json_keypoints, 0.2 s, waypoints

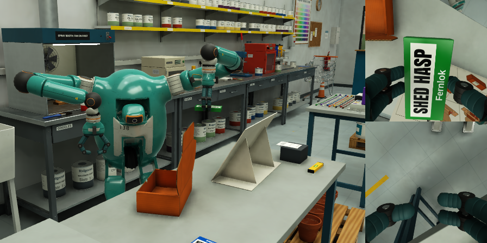R 372 -194 936, 0 -2 -100, -10 99 -2, 26, tips 0 -22 130, 12 21 131, -12 21 131. L 407 301 1138, -1 1 -100, -90 43 1, 49, tips 0 34 145, 12 -33 146, -12 -33 146. Base. Camera 1928 -176 1438, -95 23 -23, 23 97 1
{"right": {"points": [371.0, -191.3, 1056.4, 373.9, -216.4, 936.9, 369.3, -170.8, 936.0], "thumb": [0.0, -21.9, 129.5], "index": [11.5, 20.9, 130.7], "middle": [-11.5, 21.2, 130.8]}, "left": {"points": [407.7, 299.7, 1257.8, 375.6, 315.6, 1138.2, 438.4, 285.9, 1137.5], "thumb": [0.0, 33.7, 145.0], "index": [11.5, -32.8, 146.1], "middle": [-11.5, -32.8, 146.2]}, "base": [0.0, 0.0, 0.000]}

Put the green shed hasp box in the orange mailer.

{"right": {"points": [371.0, -191.2, 1056.5, 373.6, -216.5, 937.0, 369.1, -170.8, 936.1], "thumb": [0.0, -21.6, 128.6], "index": [11.5, 20.9, 130.8], "middle": [-11.5, 21.4, 130.8]}, "left": {"points": [407.4, 299.6, 1258.4, 382.1, 312.4, 1138.7, 431.3, 289.1, 1138.1], "thumb": [0.0, 19.8, 142.0], "index": [11.5, -21.7, 144.1], "middle": [-11.5, -21.7, 144.2]}, "base": [0.0, -31.7, 0.014]}
